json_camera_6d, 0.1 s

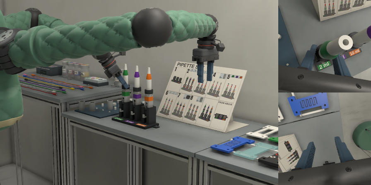R 258 -54 1805, 0 98 21, -71 15 -69, 46. L -66 -35 2225, 56 78 28, 20 20 -96, 36. Camera 591, 0 -98 -20
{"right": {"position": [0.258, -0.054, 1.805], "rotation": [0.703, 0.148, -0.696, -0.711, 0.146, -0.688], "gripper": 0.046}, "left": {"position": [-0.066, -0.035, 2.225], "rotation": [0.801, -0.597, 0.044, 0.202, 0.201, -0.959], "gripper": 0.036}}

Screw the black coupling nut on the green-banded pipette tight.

{"right": {"position": [0.259, -0.053, 1.804], "rotation": [0.703, 0.149, -0.695, -0.711, 0.146, -0.688], "gripper": 0.046}, "left": {"position": [-0.066, -0.035, 2.227], "rotation": [0.811, -0.532, -0.243, -0.157, 0.202, -0.967], "gripper": 0.028}}
